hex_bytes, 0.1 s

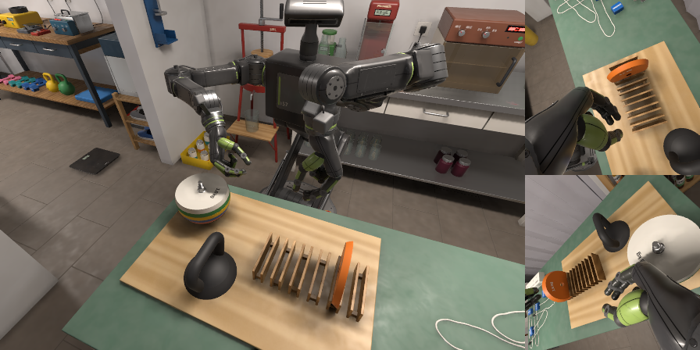R -56 458 543, 86 31 -41, -51 62 -59, 13, tips 15 33 124, 23 61 125, 6 61 125, -10 40 66, -21 39 60. L 85 403 395, -53 85 -6, -83 -51 22, 13, tips 15 -33 125, 24 -60 125, 6 -61 126, -10 -40 66, -22 -39 60. Base. Camera 637, -1 67 74, 100 1 0

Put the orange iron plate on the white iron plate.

8127CF93581A7A667ADE980080080080080080080080080080080080080080080087D7097FE8DB80D88FDDF800800800800800800800800800800800800800800800800800800
